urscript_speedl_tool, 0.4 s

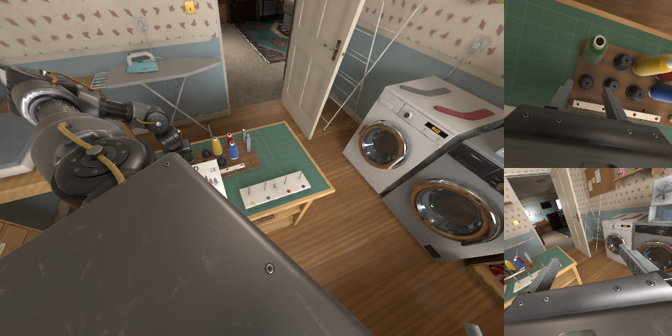R 482 445 -82, 26 7 96, 97 0 -26, 110. L -336 633 528, -13 93 33, 93 0 37, 55. Base. Head 43 54. Camera 1579, 0 81 59, 100 0 0

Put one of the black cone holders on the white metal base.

speedl(in_tool([0.000, 0.000, -0.001, 0.00, 0.00, 0.00]), a=5) # right
rq_move(0) # right
speedl(in_tool([-0.054, 0.010, 0.145, 0.01, 0.01, 0.02]), a=5) # left
rq_move(127) # left
set_base([0.000, 0.000, 0.000])
set_head([0.00, 0.00])
